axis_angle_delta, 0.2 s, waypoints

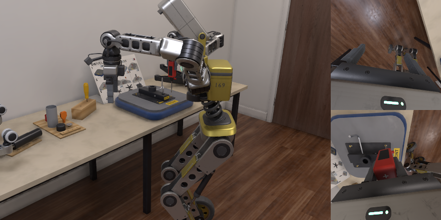R 141 -589 935, 0 0 -100, -87 49 0, 42. L 388 382 1087, 0 0 -100, 0 -100 0, 110. Base. Camera 200 1608 1528, -1 -93 -38, -100 0 2

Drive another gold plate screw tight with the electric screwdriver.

right position: 0.1 0.1 0.1; rotation: -0.97 -0.25 -0.02 0.8; gripper: 3.2
left position: 0.0 0.0 0.0
base: 0.0 0.0 0.0
